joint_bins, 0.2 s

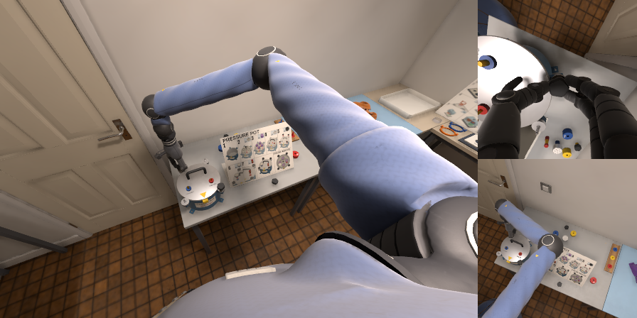R joints 87 10 -108 86 -72 -2 143, 761 81 165, 0 0 -100, 92 40 0, 23, tips 0 -23 176, 15 22 178, -15 23 177. Torso joints 876. Base. Head -19 50. Camera 131 -28 906, 60 -21 -77, -33 -95 0

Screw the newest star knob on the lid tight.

128 128 128 128 128 128 128 18 128 107 137 128 145 134 128 143 134 128 128 128 128 128 128
